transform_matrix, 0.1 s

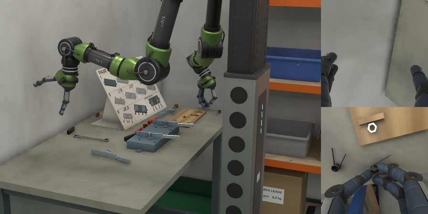R 227 -573 833, 0 0 -100, 99 -14 0, 2, tips 0 -12 144, 12 13 147, -12 3 144. L 621 220 1022, 71 0 -71, -71 0 -71, 126, tips 0 75 145, 12 -74 147, -12 -74 147. Base. Camera -558 1832 1549, 38 -88 -28, -92 -40 0
right matrix: 0.137 0.991 0.000 0.227 0.991 -0.137 0.001 -0.573 0.001 0.000 -1.000 0.833; gripper: 0.002; thumb: 0.000 -0.012 0.144; index: 0.012 0.013 0.147; middle: -0.012 0.003 0.144
left matrix: 0.000 -0.709 0.705 0.621 -1.000 0.003 0.003 0.220 -0.005 -0.705 -0.709 1.022; gripper: 0.126; thumb: 0.000 0.075 0.145; index: 0.012 -0.074 0.147; middle: -0.012 -0.074 0.147
base: 0.000 0.000 0.000

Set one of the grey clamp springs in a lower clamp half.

right matrix: 0.137 0.991 0.000 0.226 0.991 -0.137 0.002 -0.573 0.002 -0.001 -1.000 0.846; gripper: 0.000; thumb: 0.000 -0.006 0.142; index: 0.012 0.005 0.144
left matrix: 0.000 -0.709 0.705 0.621 -1.000 0.003 0.003 0.220 -0.004 -0.705 -0.709 1.022
